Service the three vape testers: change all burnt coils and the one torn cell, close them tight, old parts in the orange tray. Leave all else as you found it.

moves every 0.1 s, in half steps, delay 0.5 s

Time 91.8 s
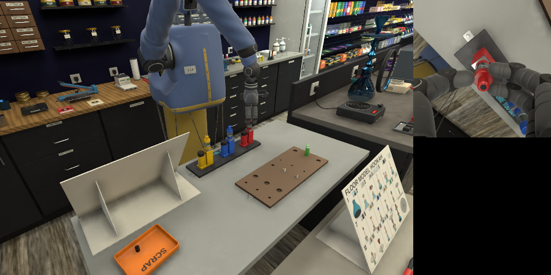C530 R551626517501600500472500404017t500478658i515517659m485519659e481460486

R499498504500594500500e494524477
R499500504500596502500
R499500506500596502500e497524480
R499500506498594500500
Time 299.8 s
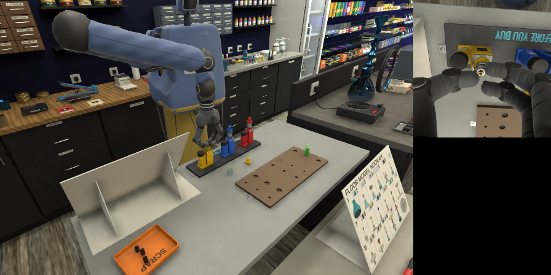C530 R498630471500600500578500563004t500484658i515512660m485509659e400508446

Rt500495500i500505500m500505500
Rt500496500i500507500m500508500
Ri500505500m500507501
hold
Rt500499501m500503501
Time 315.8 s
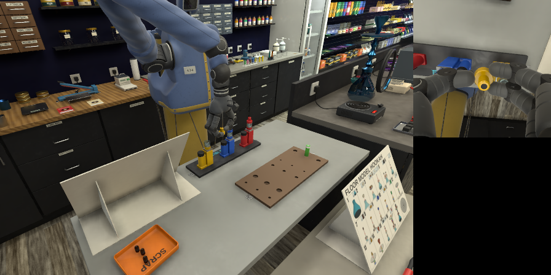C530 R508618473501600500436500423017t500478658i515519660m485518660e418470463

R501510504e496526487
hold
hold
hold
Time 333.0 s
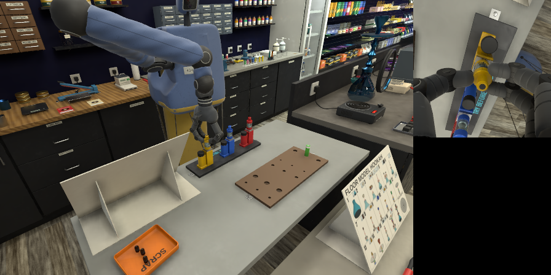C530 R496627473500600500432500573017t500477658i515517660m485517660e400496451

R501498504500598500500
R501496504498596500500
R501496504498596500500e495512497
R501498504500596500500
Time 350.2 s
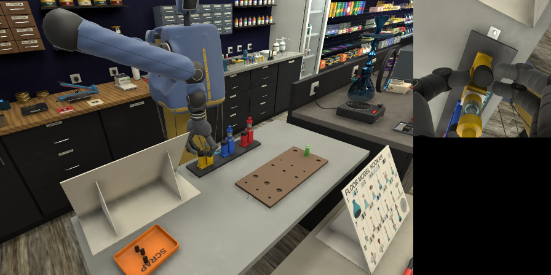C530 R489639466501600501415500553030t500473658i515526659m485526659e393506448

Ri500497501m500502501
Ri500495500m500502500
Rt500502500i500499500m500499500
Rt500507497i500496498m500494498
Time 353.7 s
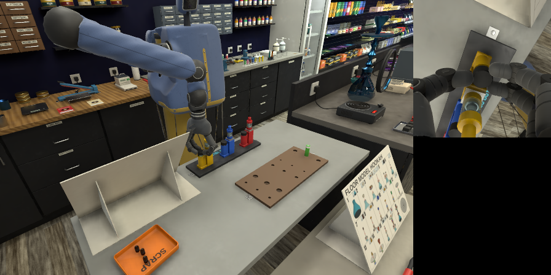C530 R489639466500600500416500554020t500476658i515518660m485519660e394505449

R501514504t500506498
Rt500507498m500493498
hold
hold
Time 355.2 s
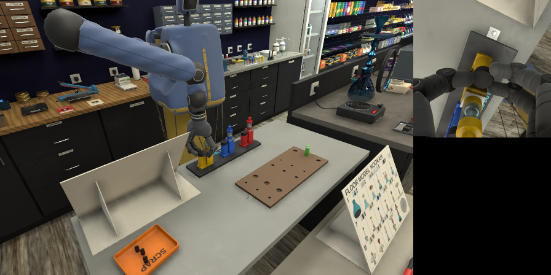C530 R489639466500600500416500554020t500477657i515519660m485520660e393506448

Rt500502499i500499499m500498499
Rt500499500i500501500m500501500
Rt500498500i500503500m500503500
Rt500496500i500504500m500504500
Rt500495500i500505500m500505500
Rt500493501i500508500m500507500
Rt500497501i500506501m500505500
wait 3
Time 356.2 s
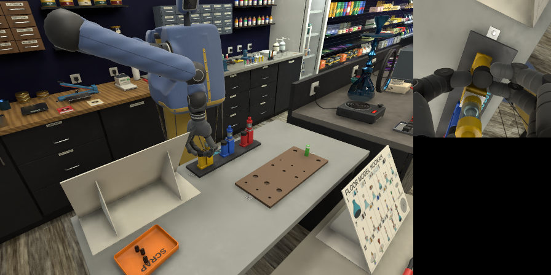C530 R488640466500600500416500554028t500473657i515522659m485524660e393506448

hold
R500484502
R500468502
R503450504e486470515
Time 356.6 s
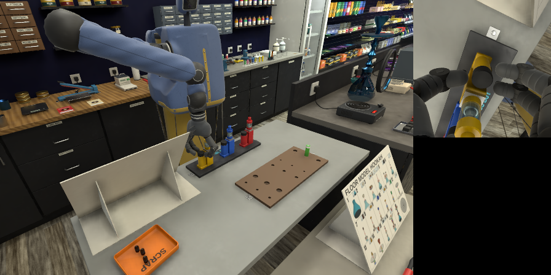C530 R488640466500600500416500554036t500470658i515528660m485528660e393506448

R503436504e485460519
R505422503
R507418507
R519438517
R537458528
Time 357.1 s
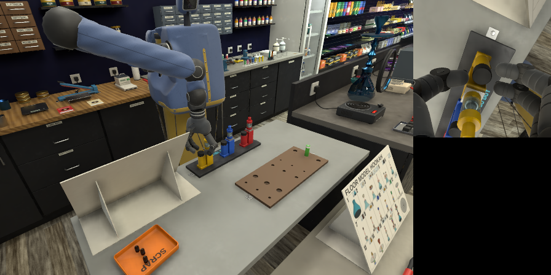C530 R488634466500600500416500554036t500470658i515528660m485528660e392502450

R557480545e564476497
R573492558e586480491
R581498567e596488489
R578500565e592494492
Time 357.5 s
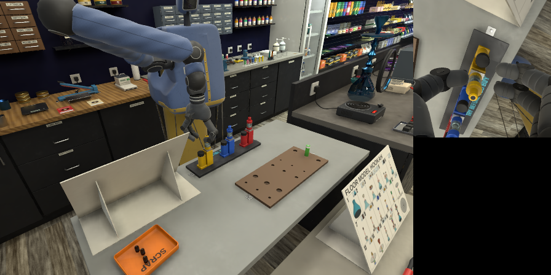C530 R491618468500600500416500554036t500470658i515528660m485528660e390493454

R565508556
R548518542
R529542527
R513560514
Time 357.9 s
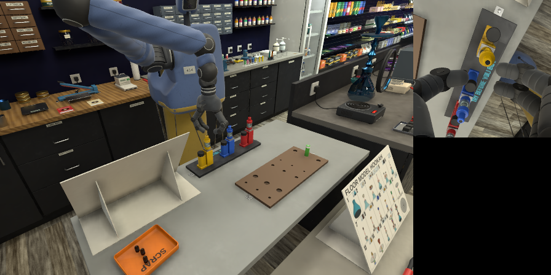C530 R507616480499600499416500554036t500470658i515528660m485528660e409488453

R503560506e517542481
R500548502
R501526504
hold
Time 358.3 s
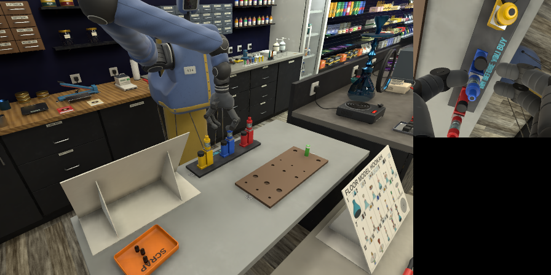C530 R515621488499600500416499554036t500470658i515528660m485528660e425490451

hold
hold
R502516502t500505500i500496500m500496500
R502534502500498500500t500505499i500497499m500497499
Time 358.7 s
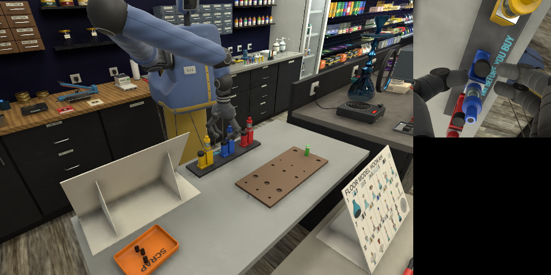C530 R516632488500600500416500554036t500470658i515528660m485528660e429497448

R502534502t500504500i500497500m500497500
R500520502t500503499i500497499m500498499
R501508504t500507497i500494498m500494498
Rt500499500i500499500m500499500
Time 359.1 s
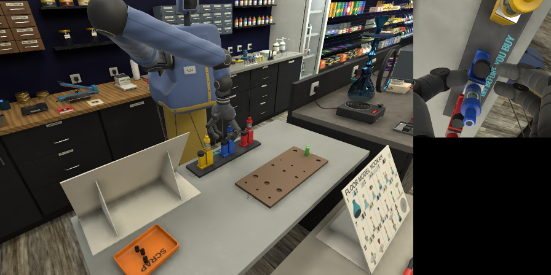C530 R516634488500600500415500553033t500472658i515527660m485527660e429498447

R501498504t500503499i500496499m500496499
Rt500497502i500498502m500498502
Ri500496501m500496501
Ri500496501m500496501
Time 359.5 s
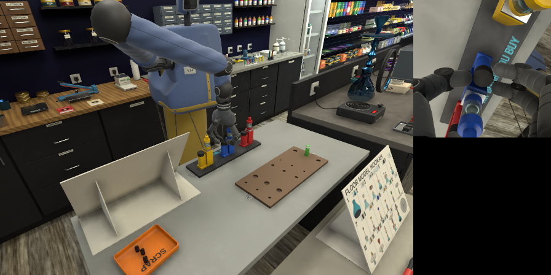C530 R516639488500600500415500553023t500477657i515522659m485523659e430503446

Rt500502499i500499499m500499499
Rt500508497i500496498m500496498
Rt500513495i500492496m500493496
Rt500513494i500490495m500491495
Rt500513494i500489495m500489495
Rt500509496i500491496m500491496
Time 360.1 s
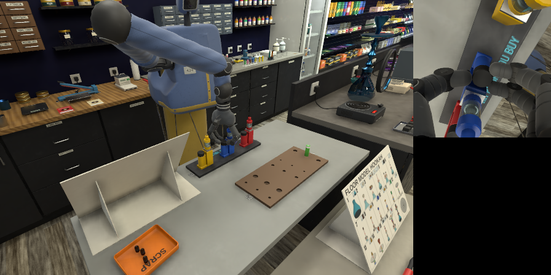C530 R516639488500600500415500553021t500476658i515519660m485520660e430503446

Rt500508497i500492497
Ri500492496
hold
R500494502
R500490502
R501486504t500509496i500491496
R501482504t500510495m500490495
R502482502
R502482502t500508496i500493496m500491496e490488504
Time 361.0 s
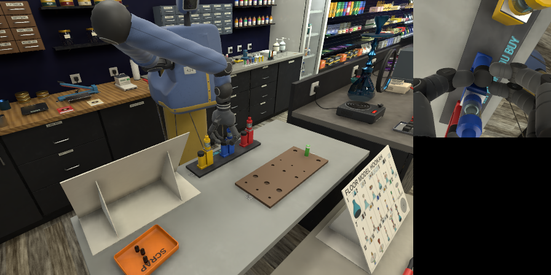C530 R516639488500600500415500553020t500477658i515519660m485520660e430503446

R500476502e489482506
R500468502e485480507
R500462502e485480509
R500462502e483480509
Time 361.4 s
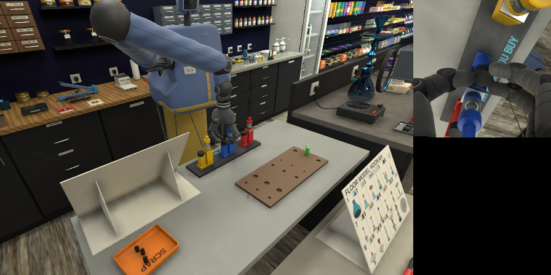C530 R516636488500600500415500553019t500478658i515518660m485520660e429501446

R503474504
R503490504
hold
hold
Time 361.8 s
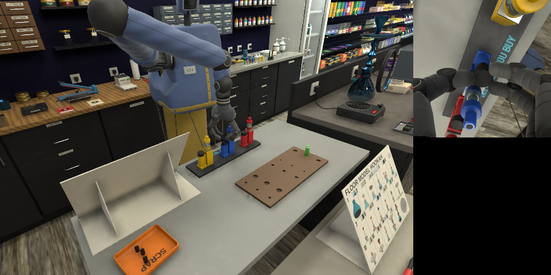C530 R516631488500600500415500553019t500478658i515518660m485520660e428496448

R503488495
R508484486
R517500469
R524524451
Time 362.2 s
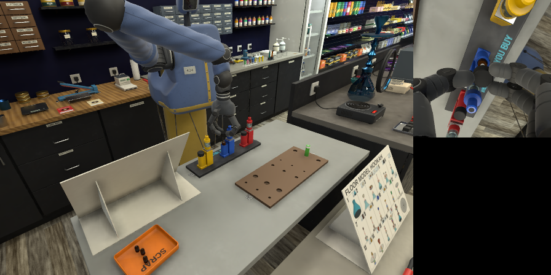C530 R516627488500600500415500553019t500478658i515518660m485520660e427494449

R533544433e513536483
R538554424t500509496i500492496m500490495e522540484
R537558422e524546484
R531562432t500510496i500491496e519550482
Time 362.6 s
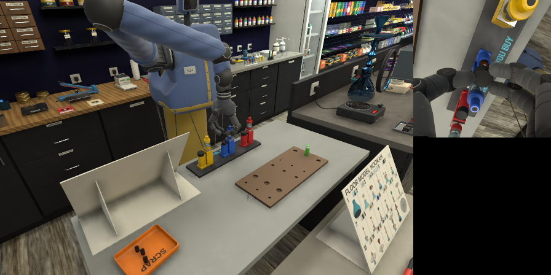C530 R517625486500600500415500553019t500478658i515518660m485520660e426494449

R520570454t500511495i500490495m500488494e519552482
R510578478t500512495e522556484
R503572495e514552485
R502556502e508544488
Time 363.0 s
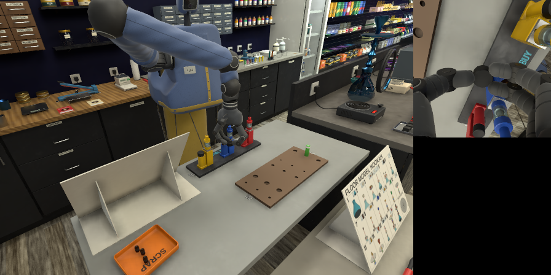C530 R524635470499600501415499553019t500478658i515518660m485520660e431502446

R501536504e503532491
R501522504t500509496i500492496m500490495e503518495
R500506502t500503499i500497499m500497499
R500502502t500499500i500501500m500501500
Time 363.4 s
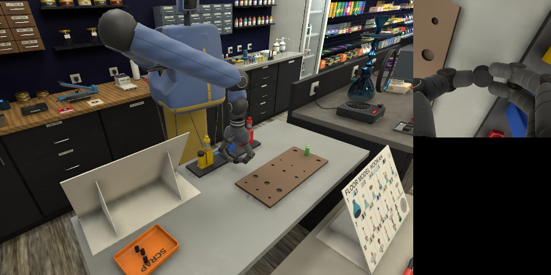C530 R528653461499600501415499553019t500478658i515518660m485520660e436513443

Rt500498500i500502500m500502500
Rt500497499i500504500m500504500
Rt500496500i500505500m500505500
Rt500493500i500509500m500508500
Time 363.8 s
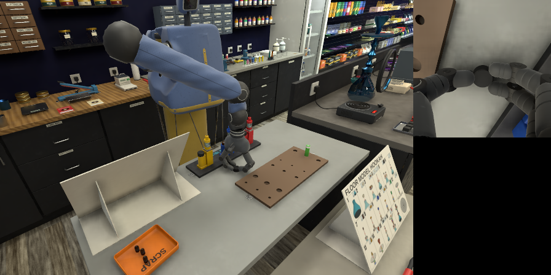C530 R528658461500600500415500553019t500478658i515518660m485520660e437516442

Rt500495500i500507500m500505500
Rt500497500
hold
hold
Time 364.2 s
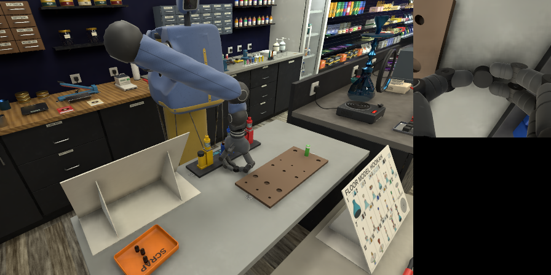C530 R528659461500600500415500553025t500475658i515521660m485523660e437517442

hold
R500484502
R500470502t500507500i500496500m500496500
R501456504i500489500m500489500
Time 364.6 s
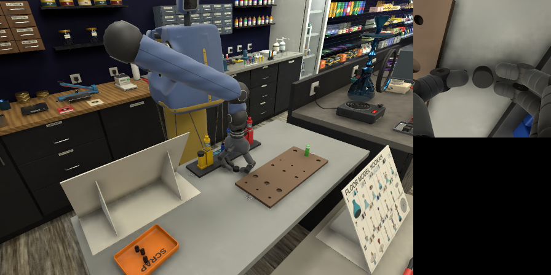C530 R528659461500600500415500553037t500469658i515529660m485528660e437516442

R501444504
R500426502i500495500m500495500
R500416502t500501501i500496500m500497500e478450514
R498422511t500502500i500498500e482452515
R496434521t500503500e484462513
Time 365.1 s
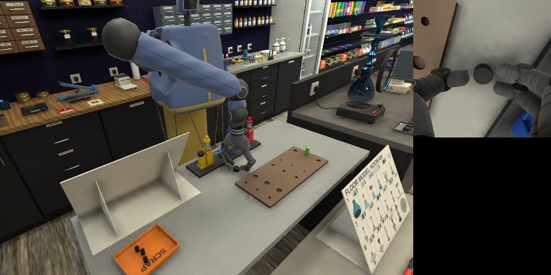C530 R528654461500600500415500553029t500474658i515525660m485525660e436513443

R487456539t500501500i500499500e483478507
R477476557t500503499i500497499m500497499e485486505
R470488574t500503500i500500501m500499500e486490502
R466490585t500504498i500498499m500497498e488494502
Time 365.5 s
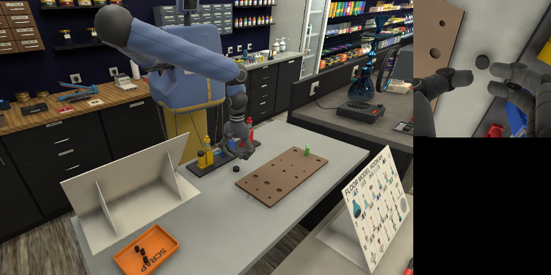C530 R527636462500600500415500553018t500477659i515518660m485518660e431503446

R467494581t500502500i500501500m500501500e490496500
R473500568i500501500e496502499
R484512546e499508494
R490520526
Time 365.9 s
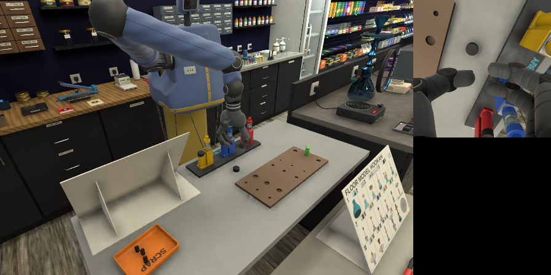C530 R522631475500600500415500553014t500480658i515516660m485516660e429498448

R496516511
hold
hold
hold
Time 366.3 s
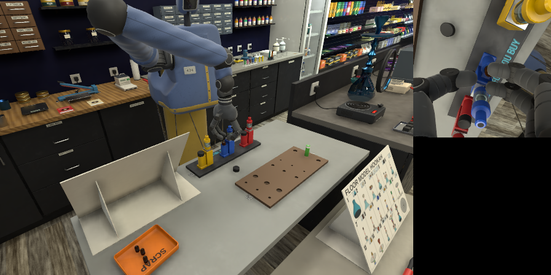C530 R517632487500600499415501553013t500482658i515517660m485517660e429497448

R501514504
R503530504
R503532504
R502520502500502498500
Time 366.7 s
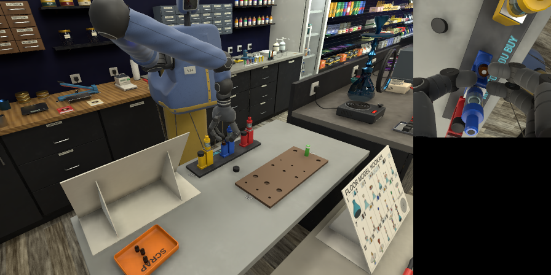C530 R516634488500600500415500553013t500482658i515517660m485517660e429499447

hold
hold
R501500504t500505501i500496501m500496501
hold
Ri500496501m500496501
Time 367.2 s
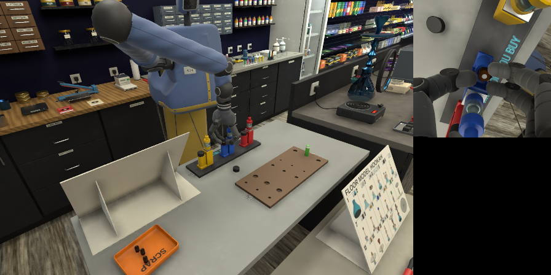C530 R517640488500600500415500553013t500482658i515517660m485517660e431504445

Rt500498500i500501500m500495500
Rt500500499i500499499m500499499
Rt500502498i500498498m500498498
Rt500505497i500496498m500497498
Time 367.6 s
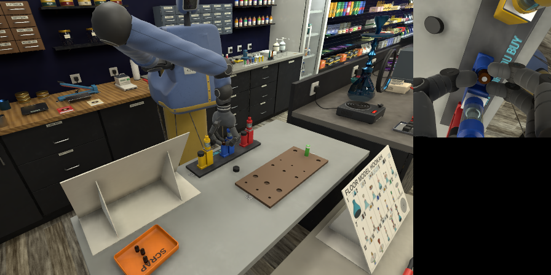C530 R516640488501600500416500554009t500484658i515515660m485516660e431504445

hold
hold
hold
R503494504t500503499
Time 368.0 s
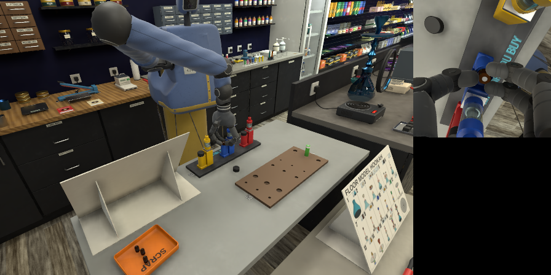C530 R516640488501600500416500554008t500484658i515514660m485514660e431504445

R503490504
R501482504
R501474504
R501466504
